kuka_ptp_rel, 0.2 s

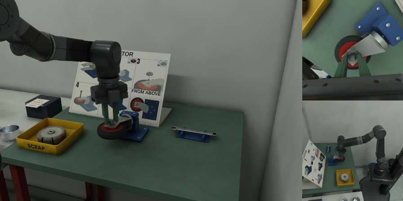R joints -9 29 76 0 75 126, 565 12 107, 0 0 -100, 89 -45 0, 23. Torso joints 341. Base. Camera -78 -538 518, 79 48 -38, 52 -85 0

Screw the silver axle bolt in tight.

PTP_REL {A1 0.07, A2 0.04, A3 -0.15, A4 -0.01, A5 0.16, A6 -22.93}
